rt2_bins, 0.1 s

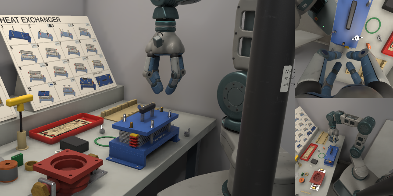R 465 -1 147, -8 -1 -100, 100 5 -8, 27, tips 0 -23 157, 23 0 157, 0 23 157, -23 0 157. Base. Camera -356 491 369, 85 -45 -26, -46 -89 5

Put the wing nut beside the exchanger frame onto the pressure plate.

0 129 121 123 130 126 168 212 128 128 128 128 128 128 128 128 128 128 128 128 128 128 128
